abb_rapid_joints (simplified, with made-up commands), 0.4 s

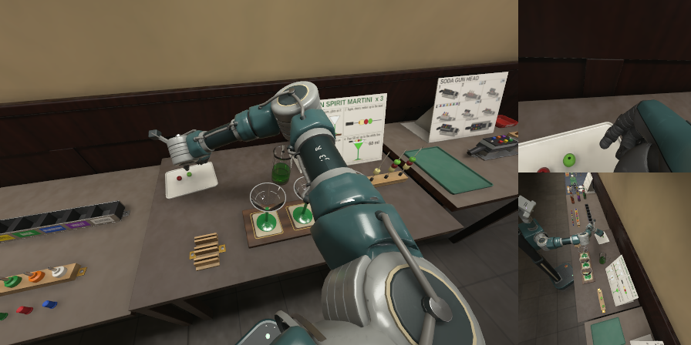R joints 98 34 -119 88 50 -65 137, 693 -160 928, 35 24 -91, 55 -83 -1, 18, tips 15 23 124, 15 70 126, 7 43 74, -10 41 66, -21 39 59. Torso joints 696. Base. Head -38 46. Camera 118 -53 1419, 55 -43 -72, -61 -79 0
MoveAbsJ [98.1,33.7,-118.9,87.8,50.1,-64.7,136.9], v10, fine, tool0;
g_MoveTo 18.2;
Set_thumb [15.1,23.5,124.1];
Set_index [15.3,70.0,125.5];
Set_middle [6.6,43.4,74.3];
Set_ring [-10.2,40.5,66.0];
Set_little [-21.3,38.8,59.3];
Set_torso [696.4];
Set_base [0.0,0.0,0.0];
Set_head [-37.8,45.8];

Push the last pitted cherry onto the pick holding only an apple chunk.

MoveAbsJ [93.3,24.8,-117.1,76.2,50.8,-62.5,135.1], v200, fine, tool0;
g_MoveTo 18.8;
Set_thumb [15.2,22.9,124.9];
Set_index [15.2,70.0,125.5];
Set_middle [6.6,43.4,74.4];
Set_ring [-10.2,40.7,65.7];
Set_little [-21.0,38.8,59.3];
Set_base [0.0,0.2,0.0];
Set_head [-37.6,45.8];
